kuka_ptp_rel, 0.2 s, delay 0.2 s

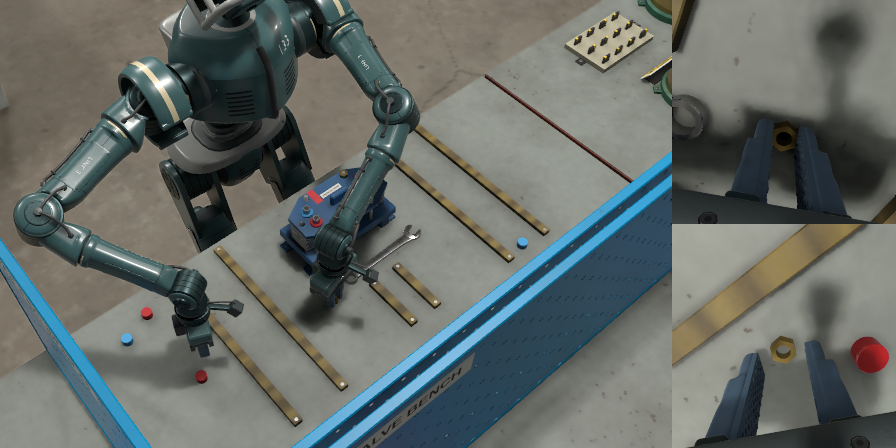R joints 66 77 -91 111 -105 69 -30, 369 -375 846, 0 0 -100, 92 -39 0, 31. L joints 84 -8 -116 65 95 -65 88, 452 -84 831, 0 0 -100, 26 -97 0, 17. Torso joints 428. Base. Camera 1197 -698 2364, -47 39 -80, 64 77 0

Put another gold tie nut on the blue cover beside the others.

R: PTP_REL {A1 -0.18, A2 -0.10, A3 0.04, A4 -0.10, A5 -0.10, A6 -0.10, A7 0.03}
L: PTP_REL {A1 4.97, A2 2.62, A3 1.08, A4 6.97, A5 1.86, A6 -1.26, A7 6.75}
L: GRIP(0.0)
SET_torso({t1 1.0})
